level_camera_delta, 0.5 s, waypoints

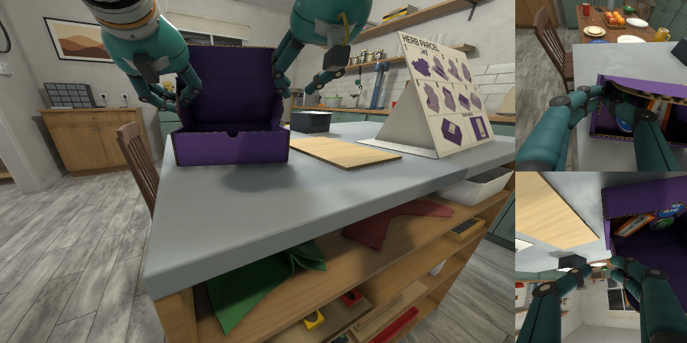R 75 -24 345, -9 62 78, -100 -5 -7, 26, tips 0 -22 145, 12 21 147, -12 21 146. L -148 1 346, -12 54 83, 98 -5 18, 0, tips 0 7 144, 12 -5 146, -12 -8 145. Base. Camera 249, 0 38 92, 100 0 0

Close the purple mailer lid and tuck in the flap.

R513449502449485522500t500500500i500500500m500500500 L501502500499501501500t500473483i500525485m500521489 B500500500
